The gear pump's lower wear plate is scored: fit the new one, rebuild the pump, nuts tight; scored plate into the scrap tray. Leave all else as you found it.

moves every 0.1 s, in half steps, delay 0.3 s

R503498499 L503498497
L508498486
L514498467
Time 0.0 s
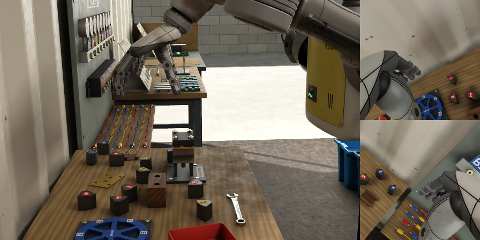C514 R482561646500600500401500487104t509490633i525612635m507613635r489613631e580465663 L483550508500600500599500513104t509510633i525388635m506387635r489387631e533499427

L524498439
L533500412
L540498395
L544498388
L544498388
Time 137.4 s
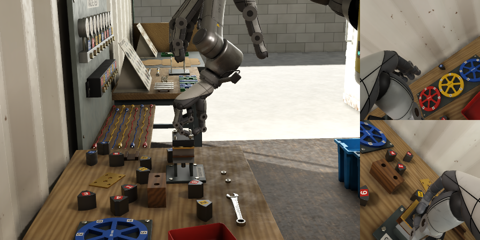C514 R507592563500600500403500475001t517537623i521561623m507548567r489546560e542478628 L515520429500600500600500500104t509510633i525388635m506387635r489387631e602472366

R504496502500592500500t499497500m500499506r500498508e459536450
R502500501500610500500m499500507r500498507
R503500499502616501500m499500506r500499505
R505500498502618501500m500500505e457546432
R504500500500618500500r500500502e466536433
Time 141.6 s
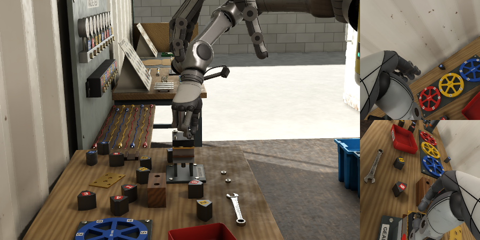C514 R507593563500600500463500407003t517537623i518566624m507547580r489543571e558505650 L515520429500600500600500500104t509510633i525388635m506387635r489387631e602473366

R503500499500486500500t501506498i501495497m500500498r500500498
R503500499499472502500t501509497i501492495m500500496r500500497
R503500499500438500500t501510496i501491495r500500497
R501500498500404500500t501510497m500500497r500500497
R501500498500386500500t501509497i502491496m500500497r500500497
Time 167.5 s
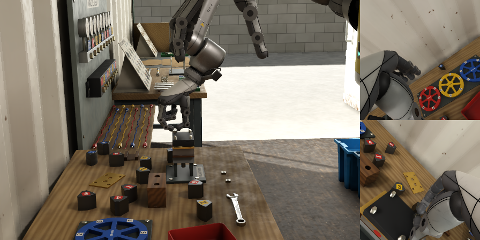C514 R496592578499600500403500474000t518538622i519561624m507547575r489545566e548477636 L515520429500600500600500501104t509510633i525388635m506387635r489387631e602472366

Re488488482
Re478474465
Re474468454
Rt500504498i500498499e476470455
R503500499500498500500t500501500i500499500
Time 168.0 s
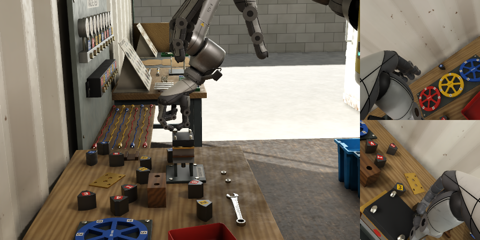C514 R496592578499600500403499474000t518538622i519561624m507547575r489545566e548476635 L515520429500600500600500500104t509510633i525388635m506387635r489387631e602472366

R502500501500496500500t500499500i500501500e488490477
R502500501500500500500e490494483
R502500501501506498500t500499500i500502500e490502487
R503496499500510500500t500498500e494502493
R502494501500522500500t499496500i499504500e494502493
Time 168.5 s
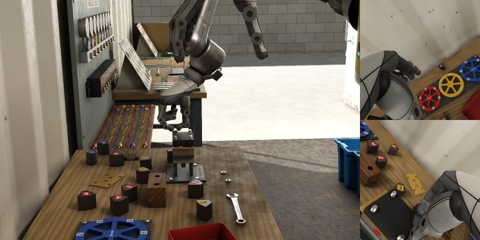C514 R496592578499600500404499473000t518538622i519562623m507547575r489545566e544469627 L515520429500600500600500500104t509510633i525388635m506387635r489387631e602472366

R502492501500546500500t499495500i499506500m500500502r500499502
R504494502500574500500r500499504
R504496500500596500500m500499503r500499504e461524455
R503498499500610500500m500500502
R503500499503616499500m500500502r500500502
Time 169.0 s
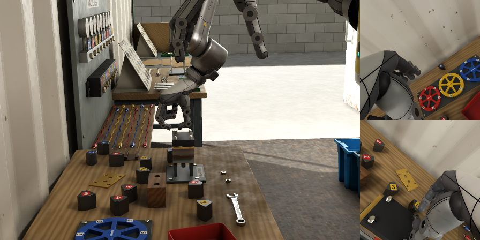C514 R496591578500600500400500506008t517533622i518568623m507547576r489544568e542471625 L515520429500600500600500500104t509510633i525388635m506387635r489387631e602472366

R503500499503618499500m500500502
R505500498503616499500m500500502e461544444
R504500500500616500500
R503500499500618500500
R502500501500618500500t500501500e481552474
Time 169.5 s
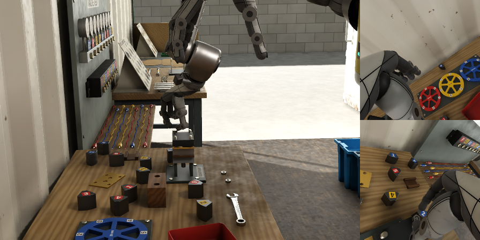C514 R496591578500600500445500583009t517532623i518569624m507547579r489544571e533478614 L515520429500600500600500500104t509510633i525388635m506387635r489387631e602472366

R502500501500616500500
R500500500498614499500
R500500500498616499500
R501500503498616499500
R501500503500616500500
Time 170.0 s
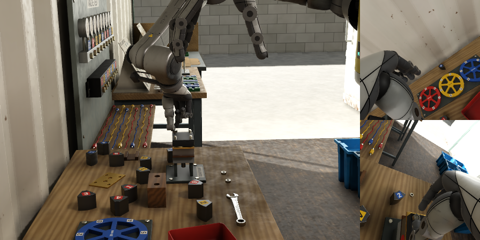C514 R497591577500600501555499584009t517533623i518569624m507547580r489544571e527493608 L515520429500600500600500500104t509510633i525388635m506387635r489387631e602472366

R501500503499616502500e517534542
R501498503499618502500
R500498504497618501500
R499500506497616501500
R499500506497616501500
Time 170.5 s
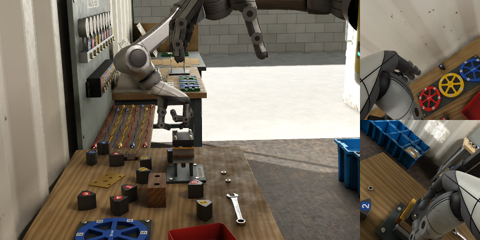C514 R497591577500600501600499504009t517533623i518569624m507547580r489544571e530502614 L515520429500600500600500500104t509510633i525388635m506387635r489387631e602472366

R500498504497618501500
R501498503498616504500e567488583
R501498503498618504500
R503498503498618504500
R503498503498618504500
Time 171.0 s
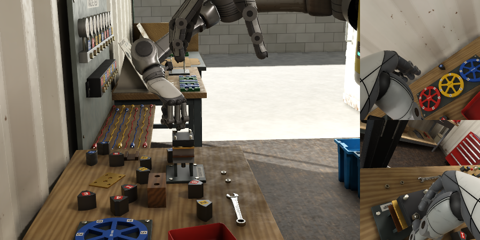C514 R496591577501600501544500410009t517533623i518569624m507547580r489544571e546504638 L515520429500600500600500500104t509510633i525388635m506387635r489387631e602472366

R503498503498614504500
R502496501497602503500
R502496496497592503500
R502496494499580502500e448390428
R501492498501566503500
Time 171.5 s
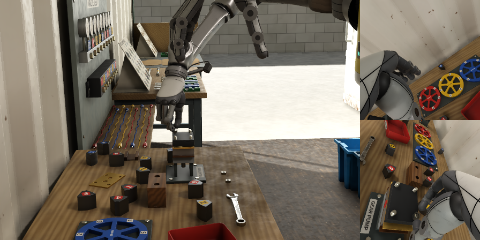C514 R496592578501600500446501416009t517533623i518569624m507547580r489544571e558491649 L515520429500600500600500500104t509510633i525388635m506387635r489387631e602472366

R501496507503558503500e471458455
R504498506501556503500e485490478
R506500507502566501500e483508484
R502500505502588501500e480532491
R503502503504606500500e474568495
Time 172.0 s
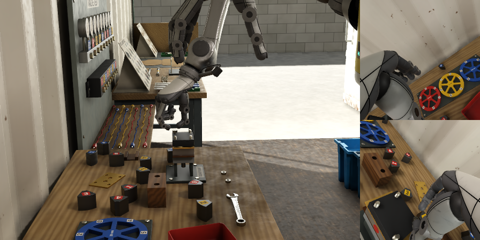C514 R496591577500600499409499458009t517533623i518569624m507547580r489544571e550474637 L515520428500600500600500500104t509510633i525388635m506387635r489387631e602472366

R508506501504614500500e466592492
R511506500504610500500e455582468
R508506501504598500500e450552448
R504504500504574500500e457522449
R505500498502540501500
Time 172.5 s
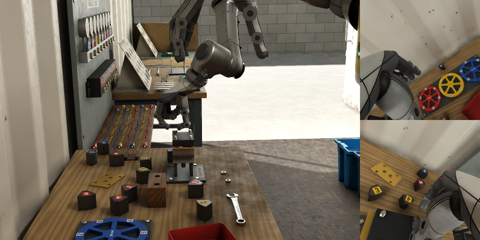C514 R496592578500600499414500551009t517533623i518569624m507547580r489544571e543490634 L515520429500600500600500500104t509510633i525388635m506387635r489387631e602472366

R504498500
hold
hold
hold
R500498500501498498500t500502500i500499500
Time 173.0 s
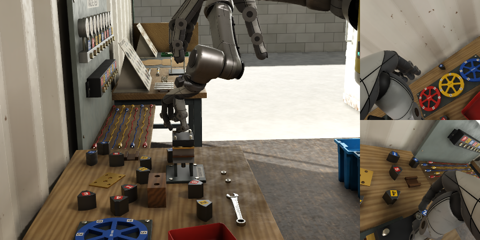C514 R497593578500600500436500577009t517533623i518569624m507547580r489544571e538493628 L515520429500600500600500500104t509510633i525388635m506387635r489387631e602472366

R500498500501494498500t501505500i500496500
R502498501500492500500t501506500i500495500
R503498503500492500500t501506500i501495500
R503500503500490500500t501506500i501495500
R501500503500484500500t500501500i500495500
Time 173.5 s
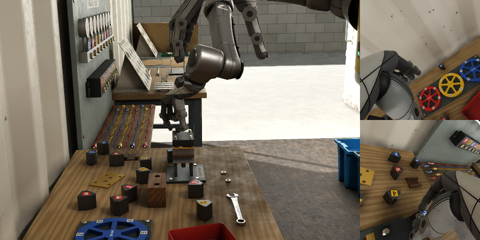C514 R497593578501600500434500575005t517536623i518567624m507547580r489544571e538492628 L515520429500600500600500500104t509510633i525388635m506387635r489387631e602472366

R501502503500460500500i500495500
R500504504499432502500t501505498i501497498e534490543
R500504504499408502500t501508497i501496497m500500498r500500498
R503502503498392499500t501510497m500500497r500500497e567496572
R502502505498384499500t501511497m500500496r500500497
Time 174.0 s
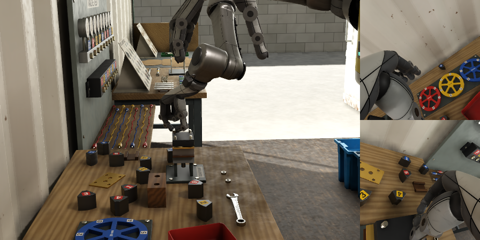C514 R496593578500600501414500552001t517537623i519561624m507547580r489544571e542491633 L515520429500600500600500500104t509510633i525388635m506387635r489387631e602472366

R500502504497384501500t501511496i500495498m500500497r500500497
R500502504499384502500t502512496i501494498m500500497r500500497
R498502504498382499500t501512496m500500497r500500497
R497502503498382499500t501513495i501493497m500500497r500501497
R497502503497384501500t502514495i501492497m500500497e463490465
